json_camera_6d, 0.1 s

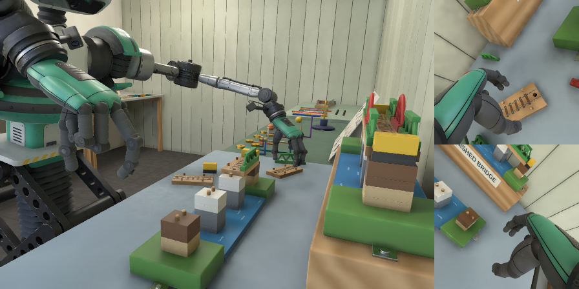R -157 26 422, -2 97 23, 98 7 -21, 65, tips 16 6 124, 24 87 125, 6 86 125, -10 41 65, -21 39 60. L 225 48 1038, -2 97 23, -65 -19 74, 73, tips 15 -3 124, 24 -91 125, 7 -90 125, -10 -41 66, -21 -39 59. Base. Camera 331, 2 -97 -23
{"right": {"position": [-0.157, 0.026, 0.422], "rotation": [0.216, -0.216, 0.952, 0.976, 0.066, -0.206], "gripper": 0.065, "thumb": [0.016, 0.006, 0.124], "index": [0.024, 0.087, 0.125], "middle": [0.006, 0.086, 0.125], "ring": [-0.010, 0.041, 0.065], "little": [-0.021, 0.039, 0.060]}, "left": {"position": [0.225, 0.048, 1.038], "rotation": [-0.760, 0.137, -0.635, -0.649, -0.188, 0.737], "gripper": 0.073, "thumb": [0.015, -0.003, 0.124], "index": [0.024, -0.091, 0.125], "middle": [0.007, -0.090, 0.125], "ring": [-0.010, -0.041, 0.066], "little": [-0.021, -0.039, 0.059]}, "base": [0.000, 0.000, 0.000]}

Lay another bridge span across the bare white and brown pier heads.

{"right": {"position": [-0.157, 0.026, 0.422], "rotation": [0.216, -0.216, 0.952, 0.976, 0.066, -0.206], "gripper": 0.065, "thumb": [0.016, 0.007, 0.124], "index": [0.024, 0.087, 0.125], "middle": [0.006, 0.087, 0.125], "ring": [-0.010, 0.041, 0.065], "little": [-0.021, 0.039, 0.059]}, "left": {"position": [0.225, 0.050, 1.038], "rotation": [-0.761, 0.140, -0.633, -0.648, -0.190, 0.737], "gripper": 0.073, "thumb": [0.015, -0.003, 0.124], "index": [0.024, -0.091, 0.125], "middle": [0.007, -0.090, 0.125], "ring": [-0.010, -0.041, 0.065], "little": [-0.021, -0.039, 0.059]}, "base": [0.000, 0.000, 0.000]}
